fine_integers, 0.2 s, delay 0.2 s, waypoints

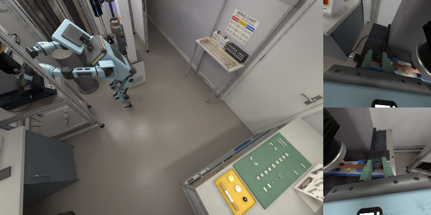R 851 -134 1063, 80 21 -56, 25 -97 1, 28. L 841 98 1062, 82 11 -56, 14 -99 0, 27. Base. Camera -2 1363 1997, -25 -42 -87, -90 44 5
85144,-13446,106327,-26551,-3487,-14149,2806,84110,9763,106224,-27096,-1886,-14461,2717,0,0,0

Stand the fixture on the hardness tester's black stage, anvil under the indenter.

85489,-13529,106052,-26536,-3395,-14283,0,84329,9840,105957,-27036,-1868,-14591,44,-61,28,-1
